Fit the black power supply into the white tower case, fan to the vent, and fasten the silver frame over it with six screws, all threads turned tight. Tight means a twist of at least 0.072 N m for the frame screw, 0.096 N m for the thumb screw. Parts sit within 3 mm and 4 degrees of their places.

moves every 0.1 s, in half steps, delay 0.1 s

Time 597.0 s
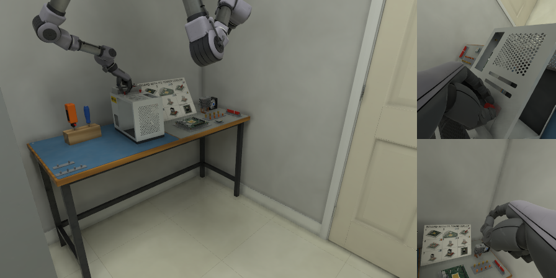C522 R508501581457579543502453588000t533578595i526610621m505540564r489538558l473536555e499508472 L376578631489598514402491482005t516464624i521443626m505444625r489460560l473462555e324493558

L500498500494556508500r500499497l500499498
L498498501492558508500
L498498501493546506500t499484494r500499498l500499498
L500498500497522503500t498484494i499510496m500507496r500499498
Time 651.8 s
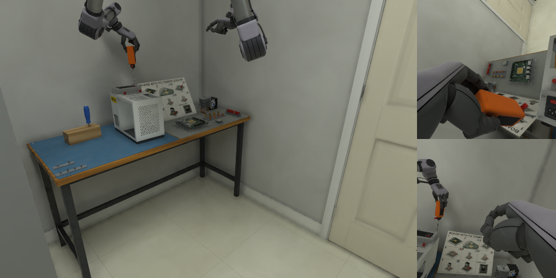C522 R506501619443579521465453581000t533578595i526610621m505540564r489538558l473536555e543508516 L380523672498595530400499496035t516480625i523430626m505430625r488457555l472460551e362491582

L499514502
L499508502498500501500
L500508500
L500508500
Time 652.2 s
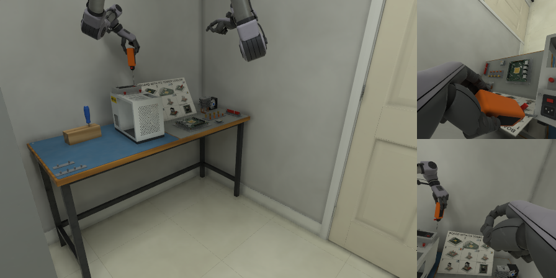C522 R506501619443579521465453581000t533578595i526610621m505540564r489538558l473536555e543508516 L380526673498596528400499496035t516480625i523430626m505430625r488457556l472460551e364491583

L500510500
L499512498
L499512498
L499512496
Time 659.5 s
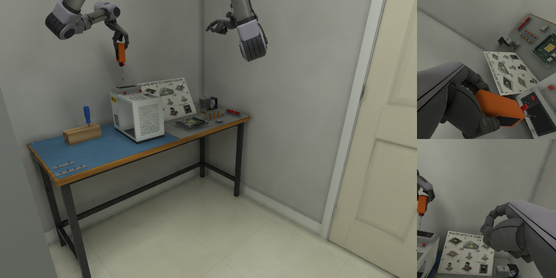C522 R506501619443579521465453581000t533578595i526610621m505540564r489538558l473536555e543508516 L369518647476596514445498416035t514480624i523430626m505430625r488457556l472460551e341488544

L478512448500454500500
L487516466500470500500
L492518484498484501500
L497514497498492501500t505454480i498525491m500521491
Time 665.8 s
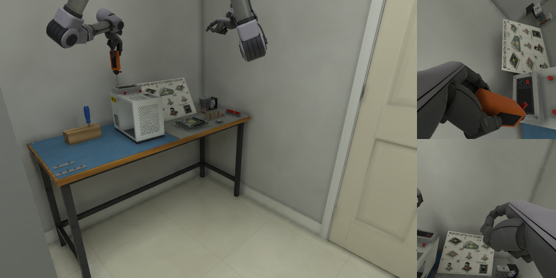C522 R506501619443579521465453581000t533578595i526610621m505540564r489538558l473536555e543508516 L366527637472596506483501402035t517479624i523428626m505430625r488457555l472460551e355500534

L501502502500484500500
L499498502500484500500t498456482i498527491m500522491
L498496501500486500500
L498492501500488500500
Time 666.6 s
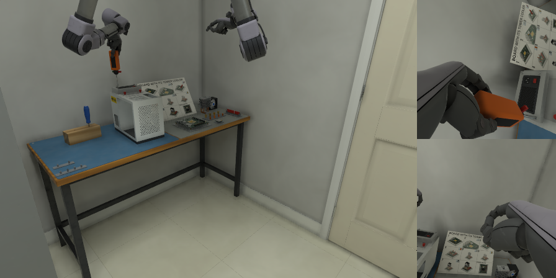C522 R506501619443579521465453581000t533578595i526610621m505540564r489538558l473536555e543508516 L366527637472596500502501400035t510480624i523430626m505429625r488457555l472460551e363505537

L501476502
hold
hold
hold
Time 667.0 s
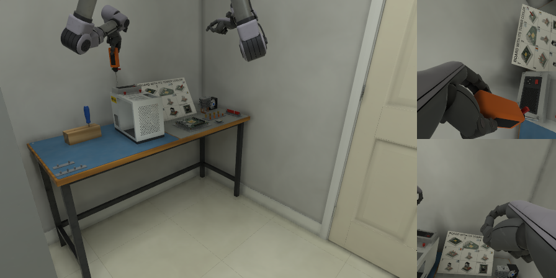C522 R506501619443579521465453581000t533578595i526610621m505540564r489538558l473536555e543508516 L366524637472596500501501400035t511480624i522431626m505429626r488457555l472460551e362504538

L496490509500506500500
L493482519500510500500
L484478540500518500500
L478484556500526500500
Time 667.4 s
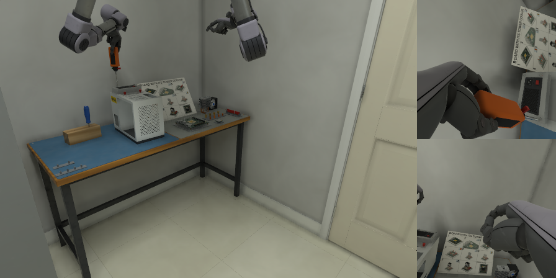C522 R506501619443579521465453581000t533578595i526610621m505540564r489538558l473536555e543508516 L364521641472596502494501400035t511480624i522431626m505429626r488457555l472460551e357501542

L472490567500530500500
L474496565502530499500
L485504543502520499500
L491510521502512499500t507454481i498524491m500522490
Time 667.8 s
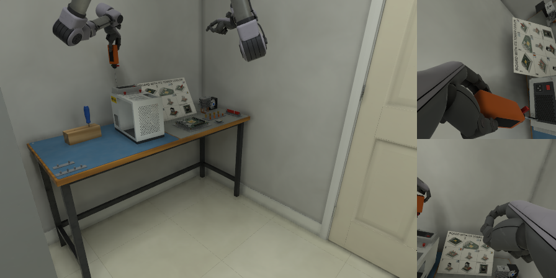C522 R506501619443579521465453581000t533578595i526610621m505540564r489538558l473536555e543508516 L360520653473596507476501403035t511480624i522431626m505429625r488457556l472460551e349495550

L498512507
L497508505500502500500
hold
hold
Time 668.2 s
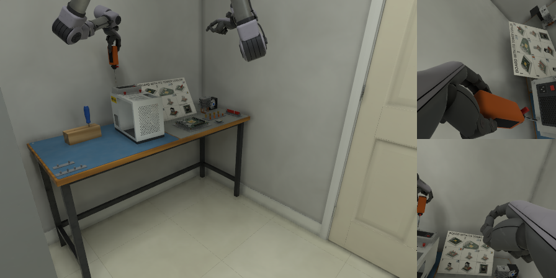C522 R506501619443579521465453581000t533578595i526610621m505540564r489538558l473536555e543508516 L359523655473596508473501404035t510480624i522431626m505429625r488457555l472460551e350495550

L500498500
hold
hold
L501508502504500499500
L499516502506500498500
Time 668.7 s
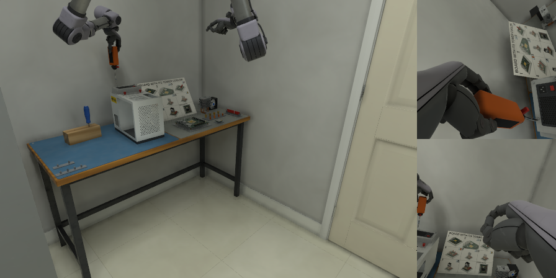C522 R506501619443579521465453581000t533578595i526610621m505540564r489538558l473536555e543508516 L359523655473596509473501404035t510480624i522431625m505429625r488457555l472460551e350495550

L498516501506500498500
L498510501
L501508502
L502508501
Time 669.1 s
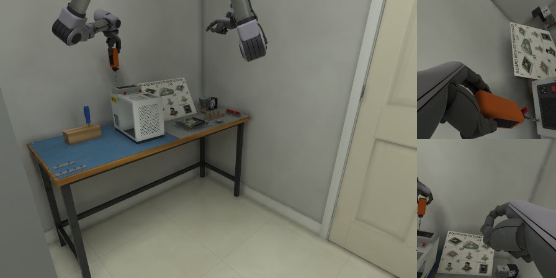C522 R506501619443579521465453581000t533578595i526610621m505540564r489538558l473536555e543508516 L359526655474596512473505404035t510480624i522431625m505429625r488457555l472460551e351496548

L500508500
L499510498
L499510498
hold
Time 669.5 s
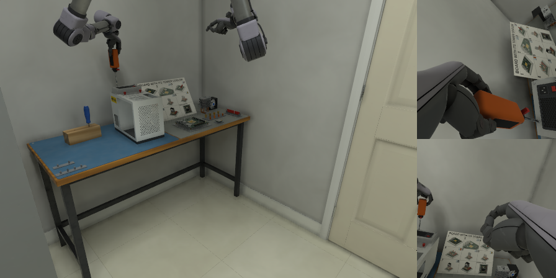C522 R506501619443579521465453581000t533578595i526610621m505540564r489538558l473536555e543508516 L359527655474596512473505404035t508480624i522431625m505429625r488457555l472460551e351497548

hold
hold
hold
Lt512454481i498523492
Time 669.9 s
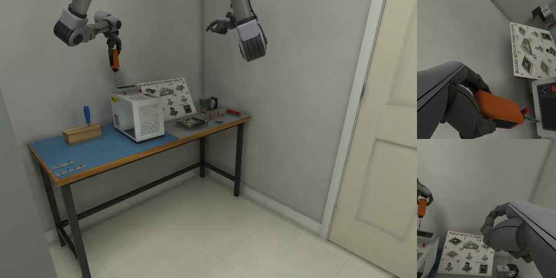C522 R506501619443579521465453581000t533578595i526610621m505540564r489538558l473536555e543508516 L359527655474596512473505404035t508480624i522431625m505429625r488457555l472460551e352497548

hold
L499510498
hold
hold
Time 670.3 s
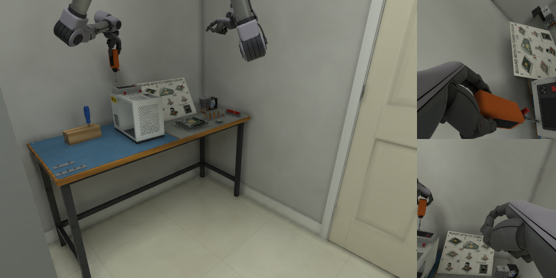C522 R506501619443579521465453581000t533578595i526610621m505540564r489538558l473536555e543508516 L359527656474596512473505404035t509480624i522431625m505429625r488457555l472460551e352497548

hold
hold
hold
hold
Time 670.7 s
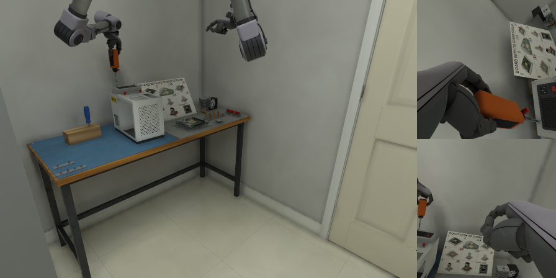C522 R506501619443579521465453581000t533578595i526610621m505540564r489538558l473536555e543508516 L359527656474596512473505404035t509480624i522431625m505429625r488457555l472460551e352497548

hold
hold
L499510496
hold
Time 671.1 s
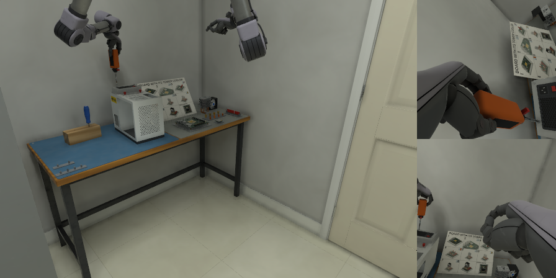C522 R506501619443579521465453581000t533578595i526610621m505540564r489538558l473536555e543508516 L359527656474596512473505404035t509480624i522431625m505429625r488457555l472460551e352497548

hold
L501510498
hold
hold
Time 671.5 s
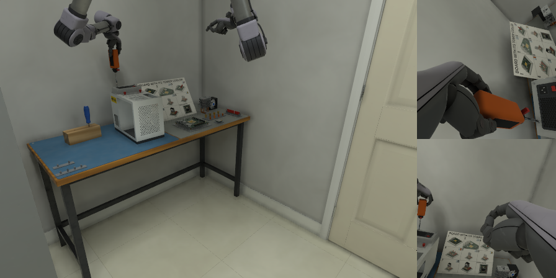C522 R506501619443579521465453581000t533578595i526610621m505540564r489538558l473536555e543508516 L359527655474596512473505404035t509480624i522431625m505429625r488457555l472460551e352497548

hold
hold
L499510498
hold
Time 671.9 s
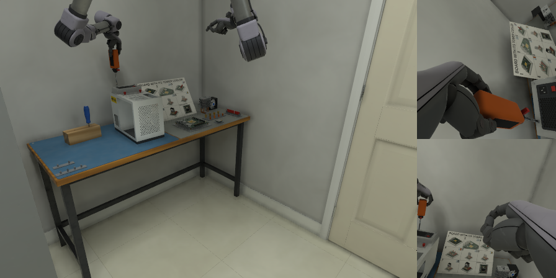C522 R506501619443579521465453581000t533578595i526610621m505540564r489538558l473536555e543508516 L359527655474596512473505404035t509480624i522431625m505429625r488457555l472460551e352497548

hold
hold
hold
L499510496t512454481
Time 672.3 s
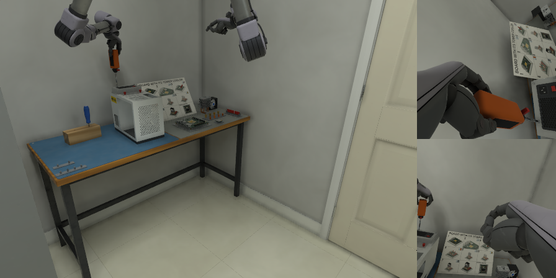C522 R506501619443579521465453581000t533578595i526610621m505540564r489538558l473536555e543508516 L359528656474596512473505404035t509480624i522431625m505429625r488457555l472460551e352497548

hold
hold
hold
hold
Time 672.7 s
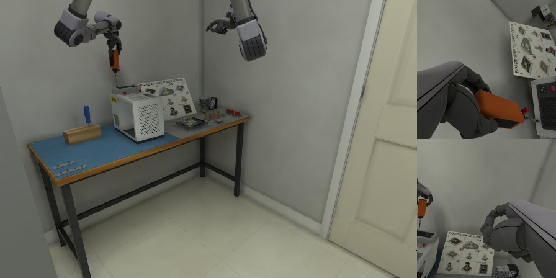C522 R506501619443579521465453581000t533578595i526610621m505540564r489538558l473536555e543508516 L359528655474596512473505404035t510480624i522431625m505429625r488457555l472460551e352497548

hold
hold
hold
hold
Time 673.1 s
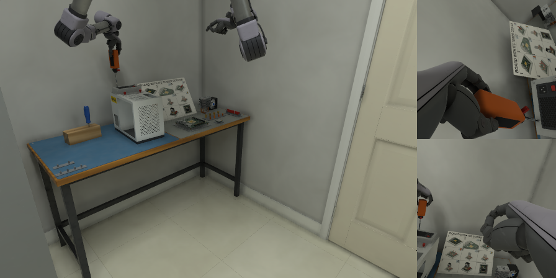C522 R506501619443579521465453581000t533578595i526610621m505540564r489538558l473536555e543508516 L359528655474596512473504404035t513480624i523430626m505430625r488457555l472460551e352497548

Lt507454481i498525491
hold
Lt503455481i498526491
hold
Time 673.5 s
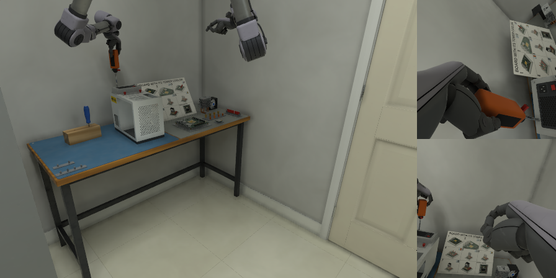C522 R506501619443579521465453581000t533578595i526610621m505540564r489538558l473536555e543508516 L358527655473596511474504403035t518480624i523429626m505431625r488457555l472460551e352497548

Lt499454481m500519491
L504512501
Lt497455481
L504510501502496499500
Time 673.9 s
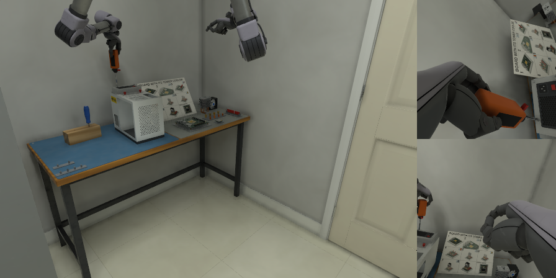C522 R506501619443579521465453581000t533578595i526610621m505540564r489538558l473536555e543508516 L359527655473596511475504403035t518480624i523429626m505431625r488457555l472460551e353498548

L502508501502490499500
L502506501502484499500t497455481m500520491
L501504502502482499500
L501500502502482499500
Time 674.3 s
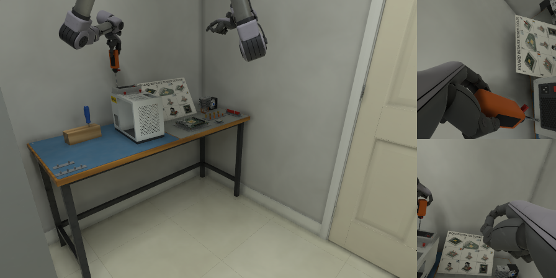C522 R506501619443579521465453581000t533578595i526610621m505540564r489538558l473536555e543508516 L359528655472596508487504401035t512480624i523429626m505430625r488457555l472460551e358501550

L499498502500484500500
L499496502500484500500
L500492500500486500500
L500488500
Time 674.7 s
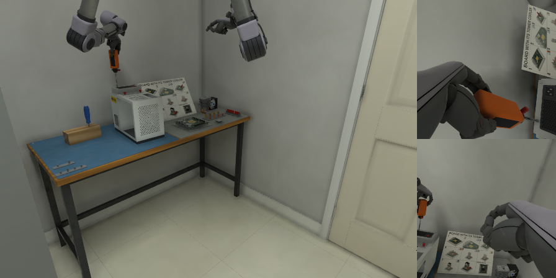C522 R506501619443579521465453581000t533578595i526610621m505540564r489538558l473536555e543508516 L359528655472596505499505400035t508479623i523430626m505428625r488457555l472460551e363504551

L498482501t506456482m500524490
L499476502
L500480500
L502490499t514456483i498522492
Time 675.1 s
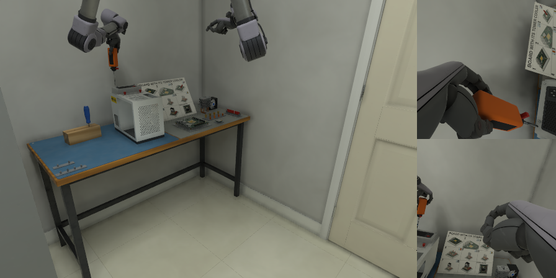C522 R506501619443579521465453581000t533578595i526610621m505540564r489538558l473536555e543508516 L359524655472596505500505400034t501479622i522432625m505428625r488457555l472460551e362503552

hold
hold
Lt514456483
L500496500
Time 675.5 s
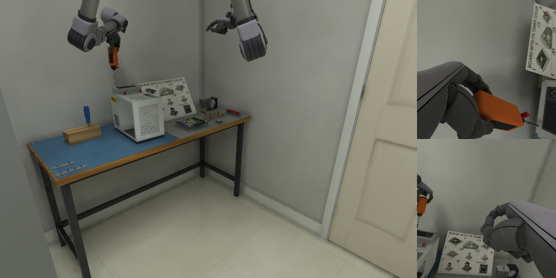C522 R506501619443579521465453581000t533578595i526610621m505540564r489538558l473536555e543508516 L359524655472596504500505400034t504480623i522432625m505428625r488457555l472460551e362503552

L509488502500506500500t514455482
L521480503500516500500
L547476506500532500500
L571476510500544500500
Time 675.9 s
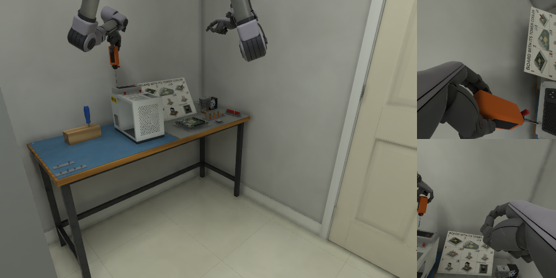C522 R506501619443579521465453581000t533578595i526610621m505540564r489538558l473536555e543508516 L364521656472596507488504401035t508480624i522431625m505429625r488457555l472460551e362503553

L592482513500554500500
L599490513500558500500
L598500511500558500500
L586508510499552498500
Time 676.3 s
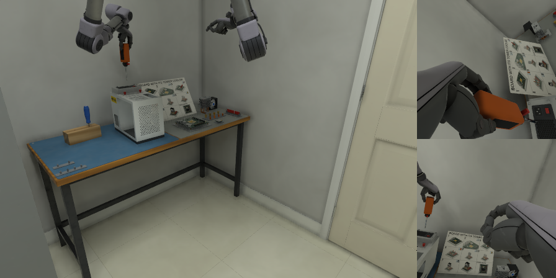C522 R506501619443579521465453581000t533578595i526610621m505540564r489538558l473536555e543508516 L383519659477596518451504413035t508480624i522431625m505429625r488457555l472460551e373507558

L556514508499536498500
L524516504500518500500
L509514502500508500500
L504510501t512454482m500523490
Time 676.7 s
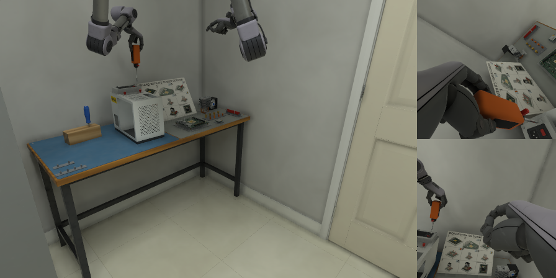C522 R506501619443579521465453581000t533578595i526610621m505540564r489538558l473536555e543508516 L391522660480596521437504423035t508480624i522431625m505429625r488457555l472460551e378508560

L502504499499502498500
hold
hold
L501498502
